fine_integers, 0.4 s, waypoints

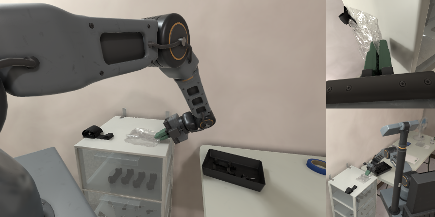R 521 214 142, -51 69 -52, 31 -42 -85, 2. Camera 124 -217 429, 67 69 -28, 72 -69 2
52134,21417,14167,-20313,-6713,3765,204

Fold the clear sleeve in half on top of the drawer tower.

52173,21503,14267,-22885,-7539,2993,446
